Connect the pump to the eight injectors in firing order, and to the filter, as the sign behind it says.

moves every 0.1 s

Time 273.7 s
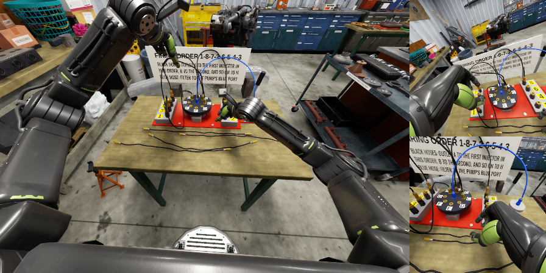C550 R516610370450584519529496596014t515526624i515568625m506544574r490540566l478539560e593589289 L475552379524593529522524405015t515474624i515432625m506456574r490459566l479461559e413554306 E503549

hold
hold
hold
hold
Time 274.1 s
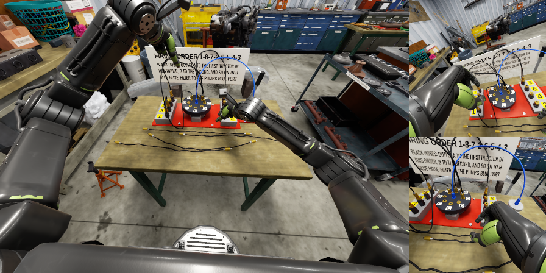C550 R516610370450584519529496596014t515526624i515568625m506544574r490540566l478539560e592590290 L475551379524593529521524405015t515474624i515432625m506456574r490459566l479461559e412554308 E503549

hold
R500499496500499496500 L492501498502501503500
R502499492500498492500 L485504497503502506500
R503499491500498488500 L478509497504502508500
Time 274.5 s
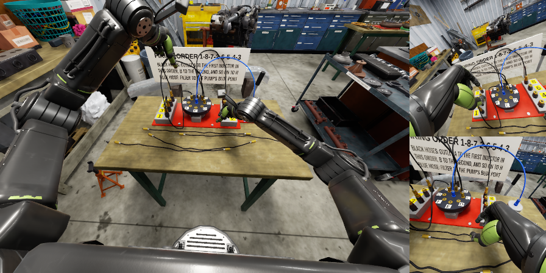C550 R516610368454587518527494596014t515526624i515568625m506544574r490540566l478539560e592589290 L471552378520593531519527406015t515474624i515432625m506456574r490459566l479461559e410555306 E503549

R505500491500498486500 L473514497504502510500
R507503493500498484500 L468522497503502512500
R511505495500499482500 L466528498502501514500
R514507496499499481500 L466534499501500515500
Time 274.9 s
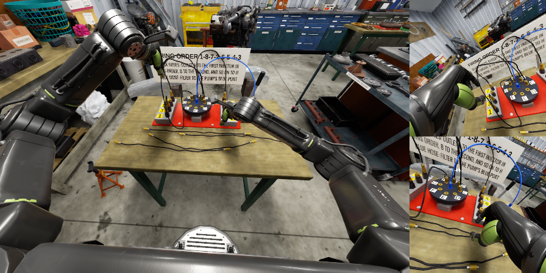C550 R520612366475595517523488597014t515526624i515568625m506544574r490540566l478539560e591585293 L458562378505594535511534407015t515474624i515432625m506456574r490459566l479461559e400559300 E503549

R518507498498499481500 L467536499500500515500
R520508500498500481500 L469539499499500515500e483510485
R522509502498500481500 L470541500498499515500e485509486
R522511503497501481500 L471543501497498515500
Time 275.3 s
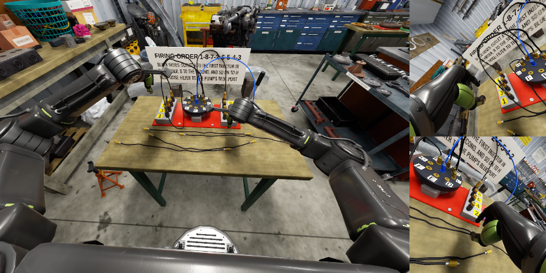C550 R530616366503599515518485597014t515526624i515568625m506544574r490540566l478539560e590582295 L443579378484593534503535406015t515474624i515432625m506456574r490459566l479461559e393564293 E503549

R523511504496501481500e494491507 L472544502496498515500
R524512505496501482500e495491506 L475544502495499515500
R525512505495501482500 L476545502495499516500
R525513505495501482500 L478546502494498516500
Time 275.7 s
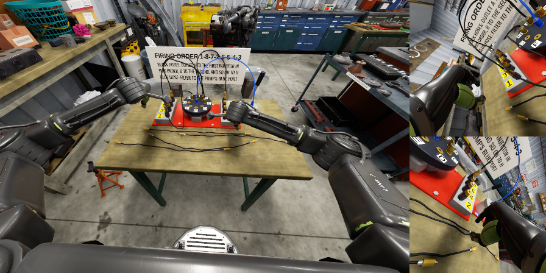C550 R539621368528596509516486598014t515526624i515568625m506544574r490540566l478539560e588578297 L432597379465589527499529404015t515474624i515432625m506456574r490459566l479461559e391569290 E503549

R524514506495501482500 L480547503493498516500
R524516507495501482500 L482546504493499516500e510511506
R522516507494501482500 L484544504493499515500
R519515505494501483500 L486540503493499515500
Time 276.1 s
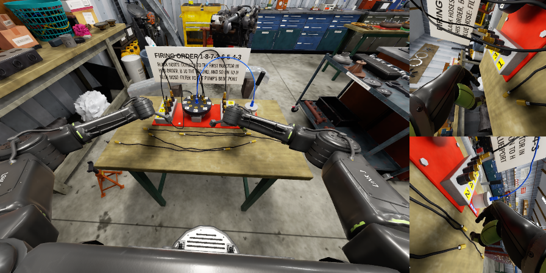C550 R551627370553585501514491599014t515526624i515568625m506544574r490540566l478539560e583578300 L422617380443581518495518402015t515474624i515432625m506456574r490459566l479461559e395575292 E503549

R515514504495500485500 L490536502493499514500
R512513503496500487500 L494528501495499511500
R508510502497500490500 L496521501496500509500
R505507500498500493500 L498514500497500507500
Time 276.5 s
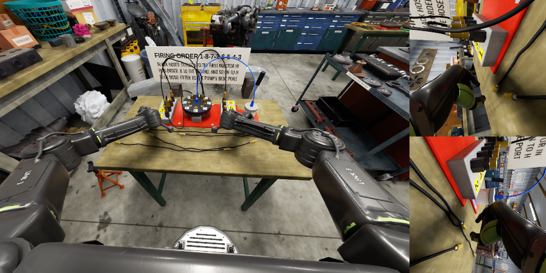C550 R557633372571570494513496599014t515526624i515568625m506544574r490540566l478539560e577580301 L416632381428569509494507400015t515474624i515432625m506456574r490459566l479461559e401580295 E503549

R503506499498500494500 L499509499497500505500
R501505499498500495500 L501507499497500504500
R500504499498500497500 L501505500498500503500
R501502499499500498500 L501502499499500502500
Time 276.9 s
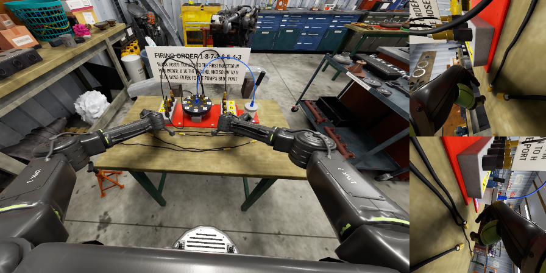C550 R558636372576565492513497599014t515526624i515568625m506544574r490540566l478539560e573581302 L416636381424565506493502400015t515474624i515432625m506456574r490459566l479461559e404581297 E503549

hold
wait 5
L501498499
hold
L502498499
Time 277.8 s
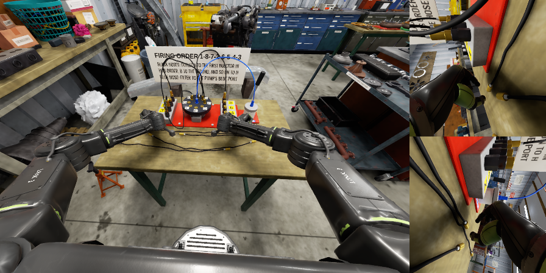C550 R558636372577564492512498599014t515526624i515568625m506544574r490540566l478539560e573581302 L416636381423564506493502400015t515474624i515432625m506456574r490459566l479461559e404582297 E503549

R501499499
hold
R501501499
R499505499
